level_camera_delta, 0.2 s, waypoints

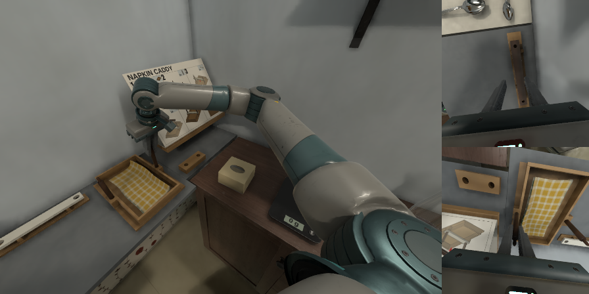R -274 396 478, -28 94 20, -58 0 -82, 15. L -700 448 50, -7 100 5, -81 -9 58, 51. Base. Camera 527, 0 62 79, 100 0 0

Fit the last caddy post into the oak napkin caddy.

R501509499500500500485 L500500500 B500500500
